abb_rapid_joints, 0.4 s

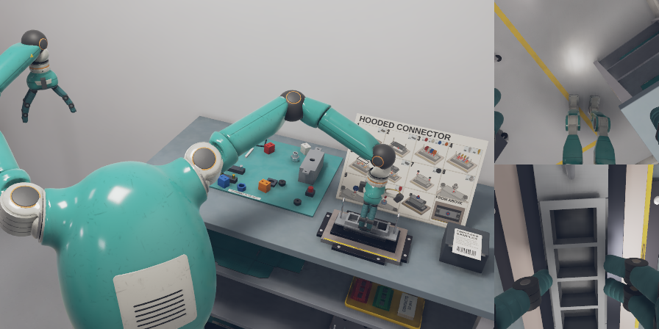R joints 145 99 79 83 65 73 -101, -139 -692 66, 0 1 -100, -63 78 1, 42, tips 0 -29 145, 12 30 146, -12 30 146. L joints 129 45 -74 64 -72 108 -39, 552 98 273, 0 0 -100, 0 -100 0, 126, tips 0 75 145, 12 -74 147, -12 -74 147. Torso joints 434. Base. Camera -999 208 1031, 73 -40 -55, -46 -89 4
T_ROB_R: MoveAbsJ [144.9,99.3,79.3,82.9,65.2,72.5,-101.1], vmax, fine, tool0;
T_ROB_R: g_MoveTo 41.8;
T_ROB_R: Set_thumb [0.0,-29.1,145.1];
T_ROB_R: Set_index [11.5,29.8,146.4];
T_ROB_R: Set_middle [-11.5,29.9,146.4];
T_ROB_L: MoveAbsJ [128.5,45.1,-73.7,63.8,-72.3,108.4,-39.4], vmax, fine, tool0;
T_ROB_L: g_MoveTo 126.1;
T_ROB_L: Set_thumb [0.0,75.1,145.4];
T_ROB_L: Set_index [11.5,-74.1,146.5];
T_ROB_L: Set_middle [-11.5,-74.1,146.5];
Set_torso [434.4];
Set_base [0.0,0.0,0.0];

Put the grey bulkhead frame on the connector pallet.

T_ROB_R: MoveAbsJ [145.2,99.6,80.1,83.3,65.1,71.1,-101.2], vmax, fine, tool0;
T_ROB_R: g_MoveTo 26.8;
T_ROB_R: Set_thumb [0.0,-2.3,135.3];
T_ROB_R: Set_index [11.5,7.9,140.4];
T_ROB_R: Set_middle [-11.5,8.0,140.4];
T_ROB_L: MoveAbsJ [128.4,45.1,-73.7,63.9,-72.2,108.3,-39.4], vmax, fine, tool0;
